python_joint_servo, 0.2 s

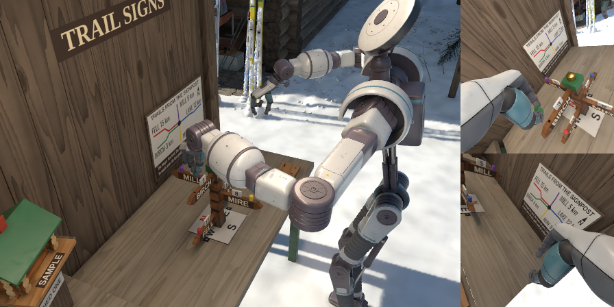R joints 66 68 -65 115 65 -53 18, 631 -281 284, 1 0 -100, 86 50 1, 20, tips 22 29 153, 23 86 155, 9 54 93. L joints 58 84 -44 110 91 -58 -6, 599 459 408, 0 -1 -100, -87 49 -1, 3, tips 21 -41 153, 24 -73 154, 9 -56 78. Torso joints 553. Base. Camera -111 1559 1347, 38 -74 -56, -90 -43 -3
right.servo_j([1.160, 1.184, -1.129, 2.006, 1.140, -0.927, 0.312])
right.gripper.move(0.020)
right.move_thumb(0.022, 0.029, 0.153)
right.move_index(0.023, 0.086, 0.155)
right.move_middle(0.009, 0.054, 0.093)
left.servo_j([1.012, 1.461, -0.767, 1.921, 1.584, -1.008, -0.097])
left.gripper.move(0.003)
left.move_thumb(0.021, -0.041, 0.153)
left.move_index(0.024, -0.073, 0.154)
left.move_middle(0.009, -0.056, 0.078)
torso.move(0.553)
base.move(0.000, 0.000, 0.000)

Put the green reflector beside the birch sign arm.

right.servo_j([1.160, 1.185, -1.129, 2.007, 1.141, -0.927, 0.312])
right.gripper.move(0.021)
left.servo_j([0.961, 1.464, -0.790, 1.901, 1.568, -0.937, -0.128])
left.gripper.move(0.000)
left.move_thumb(0.024, -0.054, 0.149)
left.move_index(0.026, -0.062, 0.150)
